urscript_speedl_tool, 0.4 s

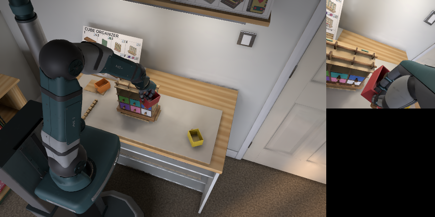R -66 818 754, -25 97 -5, 71 22 66, 0, tips 15 41 123, 21 55 124, 5 56 125. Base. Camera 1108, 2 76 65, 100 -3 0

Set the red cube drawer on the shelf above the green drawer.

speedl(in_tool([0.106, -0.046, 0.153, -0.16, -0.47, -0.95]), a=5)
rq_move(255)
set_thumb([0.000, 0.000, 0.000])
set_index([0.000, 0.000, 0.000])
set_middle([0.000, 0.000, 0.000])
set_base([0.000, 0.000, 0.000])
